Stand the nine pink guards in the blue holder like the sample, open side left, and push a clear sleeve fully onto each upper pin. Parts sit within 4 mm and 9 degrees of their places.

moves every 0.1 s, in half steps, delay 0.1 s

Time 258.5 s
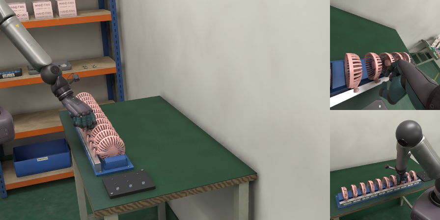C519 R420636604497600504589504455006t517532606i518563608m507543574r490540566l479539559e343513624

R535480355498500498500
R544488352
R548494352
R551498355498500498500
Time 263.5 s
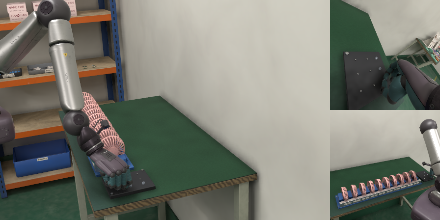C519 R458653521500600500589500455000t517536606i519553608m507543568r490540561l479539556e414527574

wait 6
R498498500
R498496500
R498494500
R498492500
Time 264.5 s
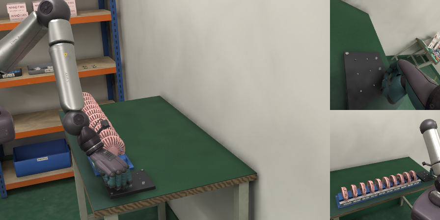C519 R458653521500600500589500455000t517536606i519553608m507543568r490540561l480538556e414527574

R498488500
R498486500
R494478499
R490470503
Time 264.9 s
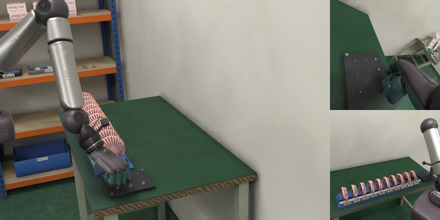C519 R458651521500600500589500455000t517536606i519553608m507543568r490540561l480538556e413525573

R479456510
R469442525
R455434550502500500500
R444432577
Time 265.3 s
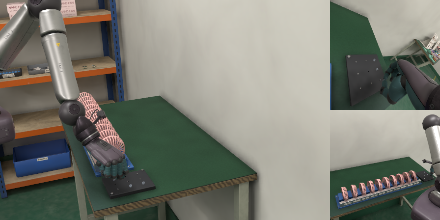C519 R455644523500600500589500455000t517536606i519553608m507543568r490540561l480538556e408519573

R436440598
R436450612502500502500
R437462620
R439470624504500502500
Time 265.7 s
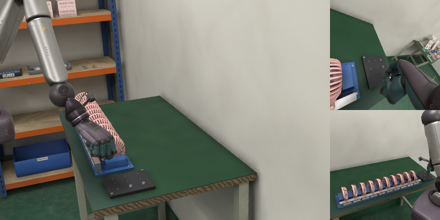C519 R446634539500600501589500455000t517536606i519553608m507543568r490540561l480538556e394508582

R441478627
R443482627504500502500
R446488629
R450494632502500502500
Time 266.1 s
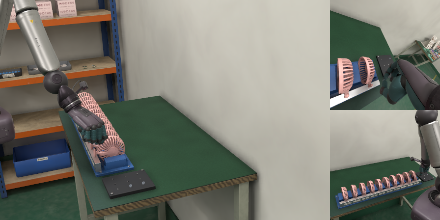C519 R436631559499600502589502455000t517536606i519553608m507543568r490540561l480538556e379504596

R454502634502500502500
R458506630
R468512617504500502500
R478518598
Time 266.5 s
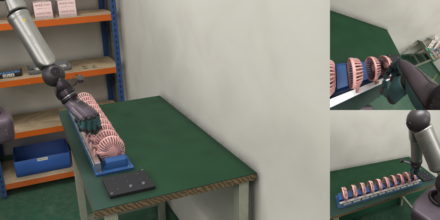C519 R429631580498600503589503455000t517536606i519553608m507543568r490540561l480538556e362505611

R491520569
R501520544
R504514523
R503508508
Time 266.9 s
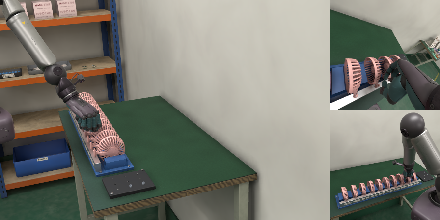C519 R428634592497600504589504455000t517536606i519553608m507543568r490540561l480538556e355509619

hold
hold
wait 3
R500500496
hold
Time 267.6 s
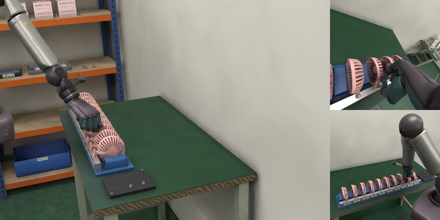C519 R428635593497600504589504455000t517536606i519553608m507543568r490540561l480538556e356510620

hold
hold
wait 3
R488502499
R480506500
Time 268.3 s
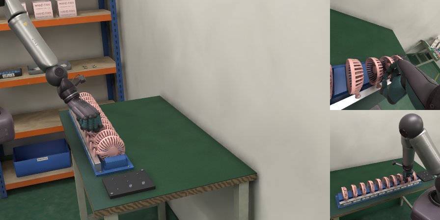C519 R428635593497600504589504455000t517536607i519553608m507543568r490540561l480538556e356510620

R478510500
R486510499
R492510499
R496510498
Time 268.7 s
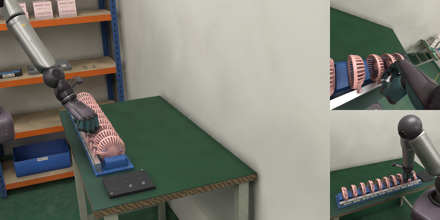C519 R425636593497600504589504455000t517536607i519553608m507543568r490540561l480538556e355511621

R498510498
R498510498
hold
hold
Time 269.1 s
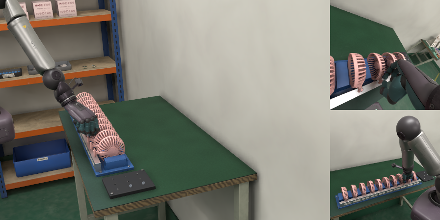C519 R425638593497600504589504455000t517536607i519553608m507543568r490540561l480538556e356513622

hold
hold
R500502498
R500504498
R500506498
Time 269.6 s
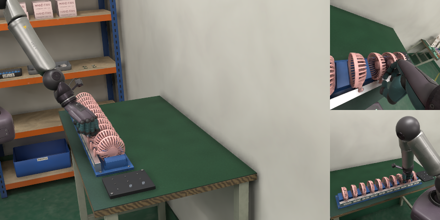C519 R425639593497600504589504455000t517536607i519553608m507543568r490540561l480538556e356513623

R498506498
R498506498
hold
Rl500499501
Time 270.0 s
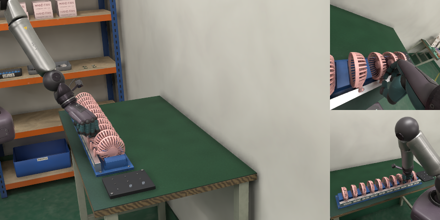C519 R425639593497600504589504455000t517535606i519553608m507543568r490540561l480538556e357514623

R500504498
Rt500503499
hold
hold
Rt500501499i500498499
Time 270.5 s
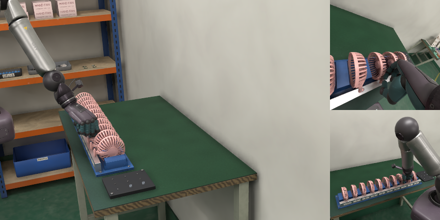C519 R425639593497600504589504455000t517535606i519553608m507543568r490540561l479537556e357514624

Rt500501500i500500501
R498502498t500498500i500502500
Rt500495501i500505500
Rt500494501i499509500m500500502r500500501l500501501
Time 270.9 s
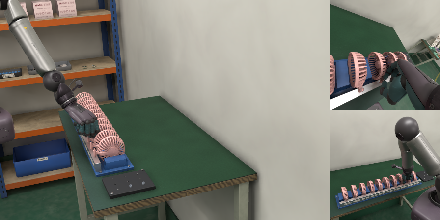C519 R425640593497600504589504455000t517534606i519554608m507543568r490540561l479537556e357514624

Rt500497500i498510500m500500504r500500502l500501502
Rt500501500i498506500m500500505
Ri499501500r500500502l500501502
Ri500499500r500500502l500501501
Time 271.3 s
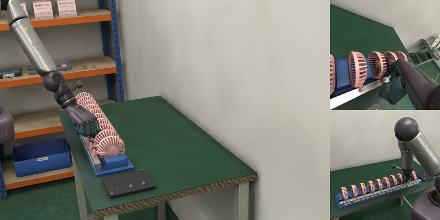C519 R425640593497600504589504455007t517531607i518563608m507543572r490540563l479538558e357514624

Rm500500502
R498492496r500500502l500501501
R497480494
R499468470
R509460429
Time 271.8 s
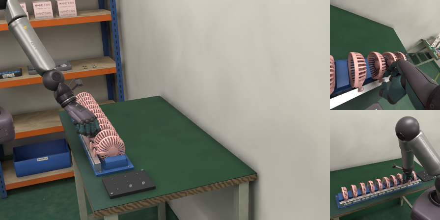C519 R425638593497600504589504455006t517532607i518563608m507543574r491540566l479539560e356513623

R525462392498500500500
R540472367e583464418
R551482361498498498500e597476414
R557490361498498498500e606486408
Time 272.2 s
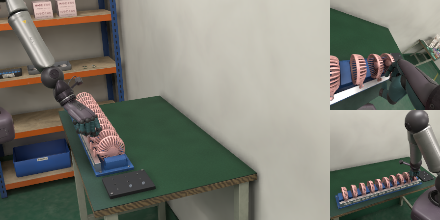C519 R429633577497600503589504455006t517532607i518563608m507543574r491540566l479539560e363507612

R563498362e607494403
R566504364498500498500e603502400
R572510365
R574516367496500498500
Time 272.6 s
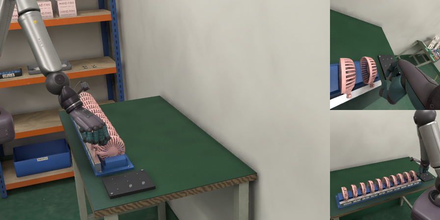C519 R439633555498600502590503456006t517532607i518562608m507543574r491540566l479539560e380505597

R580524372
R583534378
R588548391
R590564405498502498500
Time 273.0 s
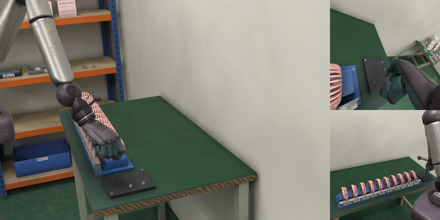C519 R453637535498600501590502456006t517532607i518562608m507543574r491540566l479539560e395509581

R584572430
R567572459
R544560482
R521544494
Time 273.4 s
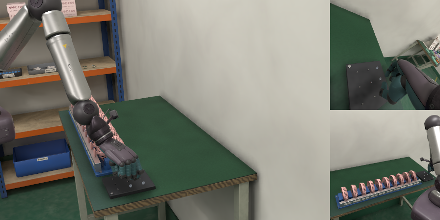C519 R466648524498600500590502456006t517532607i518562608m507543574r491540566l479539560e409520570

R506528499e526534521
hold
hold
hold
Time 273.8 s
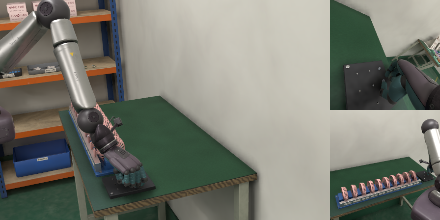C519 R468653524499600500589501455006t517532607i518562608m507543574r491540566l479539560e415527571

hold
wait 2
R498498502
hold
R498498502
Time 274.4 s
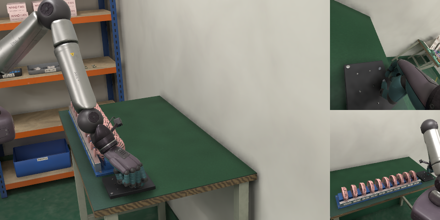C519 R468653524499600500589501455006t517532607i518562608m507543574r491540566l479539560e415527572

hold
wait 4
R496498500500500498500t500504500i500495500
hold
Rt500504500
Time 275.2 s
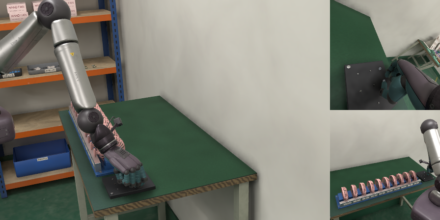C519 R468653524499600500589501455003t517534607i518560608m507543574r490540566l479539560e415527572

Ri501495500
Ri501495500
Rt500497500i501495500
Rt500498499i500500499
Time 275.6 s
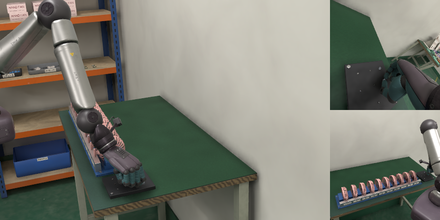C519 R468653524500600500589500455000t517536607i519555608m507543574r490540566l479539560e415527573

Rt501501498i500498498m500500498r500500499l500500498
Rt500504498i500498498m500500497r500500497
Rm500500497l501500497
Rm500500497r500500497
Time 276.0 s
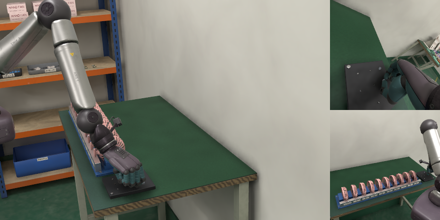C519 R468653524500600500589500455000t518536606i519554607m507543572r491540564l479539558e415527573

Rm500500497r500500497l501500497
Rm500500497
Rt501502499m500500497r499501498
Rr499501498l500501499
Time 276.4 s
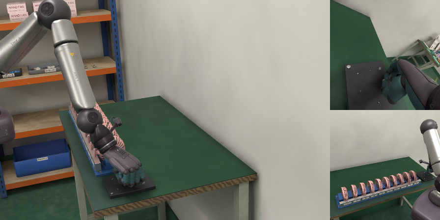C519 R468653524500600500589500455000t517536606i519554607m507543569r491540561l479539555e415527573

hold
Ri500497499m500501499r500501499l500501499
hold
hold
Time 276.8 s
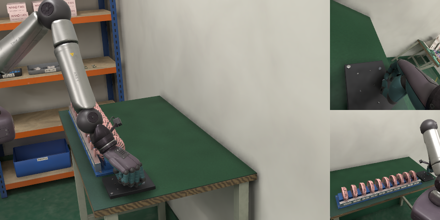C519 R468653524500600500589500455000t518536606i519553607m507544567r490541559l479540554e415527573

hold
Rt500503499
hold
hold
hold
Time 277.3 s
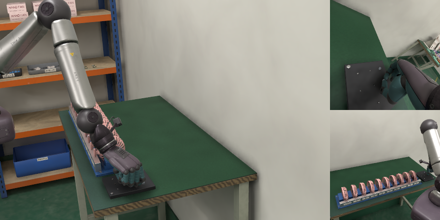C519 R468653524500600500589500455000t518536606i519553607m507544567r490541559l479540554e415527573

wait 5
Rt500501499i500499499
Rt500501500i500499500
Rt500498500i500502500
Rt500495501i499505500
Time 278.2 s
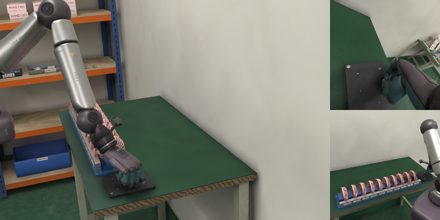C519 R468653524500600500589500455000t518536606i519553607m507544567r490541559l479540554e415527573

Rt500494500i499509500m500500502r500500502l500500501
Rt500498500i499507500r500499504l500499503
Rr500499505l500498503
Rm499499505r500499504l501498503
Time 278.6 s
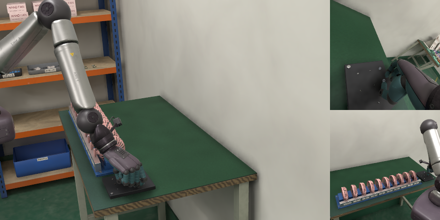C519 R468653524500600500589500455006t518531606i518561607m507544568r490541562l478540556e415527573

Rm499500505l501499502
Rm499500505r500500502
Rm500500502l500500501
Rl500501501
Rm500500501
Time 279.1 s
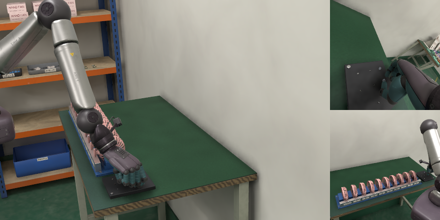C519 R468653524500600500589500455005t518532606i518562607m506543574r490540566l479539559e415527573

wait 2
R500498500500500498500t500504500i501496500
hold
Ri500495500
Rt500502500i500495500
Rt500497500
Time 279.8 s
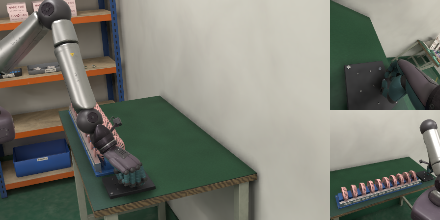C519 R468653524500600500589500455001t518535606i519558608m506543574r490540566l479539559e415528573

Ri501495500
Ri501495500
Rt500501499i500499499
Rt500504499i500499499m500500497r500500497l500500498
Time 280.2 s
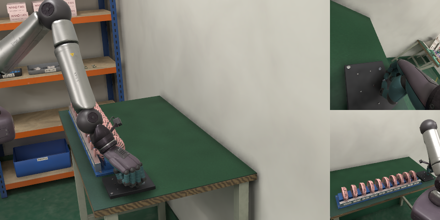C519 R468653524500600500589500455000t517533606i519553608m506543574r490540566l479539559e415528573

Rt500504500i500499500m500501500r499500500l500500501
Rt500504501m500500501r500500501l500500501
Rt500501500i500499500m500500501r500500501l500500501
Rt500502499i500498498m500500497r500500497l500500498
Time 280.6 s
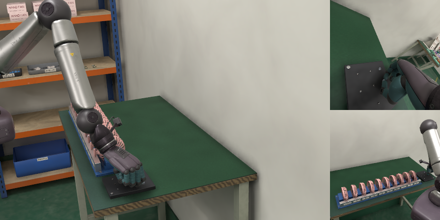C519 R468653524501600500589500455000t517535606i519553608m506544574r490540565l479539559e415527573

Rm500500497r500500497l501500497
Rt501504498i501496498m500500497r500500497
Rm500500497r500500497l501501498
Rm500500497l500500498
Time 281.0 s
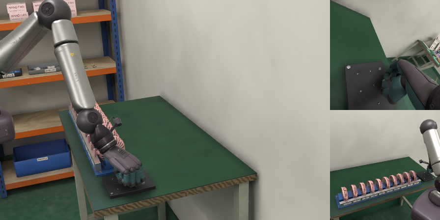C519 R468653524500600500589500455000t517536606i519553608m506544571r490540563l479539557e415528573

Rm500500497r500501497l500500498
hold
Rm500500498l500501498
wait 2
Rr500501499l501500501
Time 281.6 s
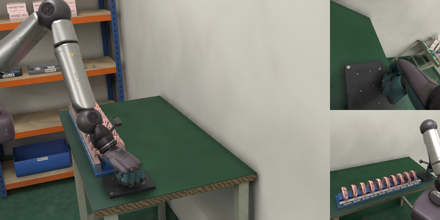C519 R468653524500600500589500455000t517536606i520552608m506544567r490542559l479540554e415528573

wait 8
R498498502
R498496502
R498494502
R498492500
R498488500
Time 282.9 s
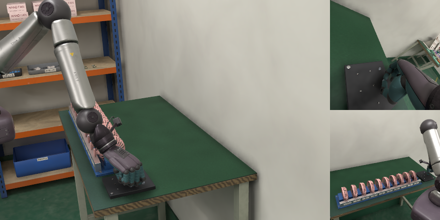C519 R468653524500600500589500455000t517536606i520552608m506544566r490542559l479540554e415527573

R498486500
R494480499
R488472499
R476458503
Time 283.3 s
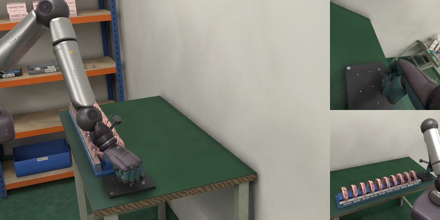C519 R468651524500600500590500455000t518536606i520552608m506544566r490542559l479540554e414525573

R460444514
R444434534502498502500
R430432557
R423438578
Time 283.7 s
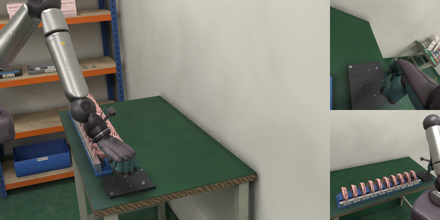C519 R463643526500600500590500456000t518536606i520552608m506544566r490542559l479540554e407518573

R420448594502500502500
R421460602
R422468609504500502500
R428478613504500502500
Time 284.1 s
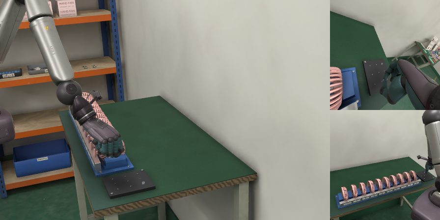C519 R451634540500600501590501456000t518536606i520552608m506544566r490542559l479540554e393507582

R430484615
R435494618504500504500
R441500619
R453508608
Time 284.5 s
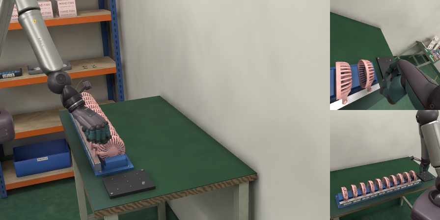C519 R439631559499600503590502456000t518536606i520552608m506544566r490542559l479540554e379504596

R466514591502500502500
R483520565
R496520540
R502516520
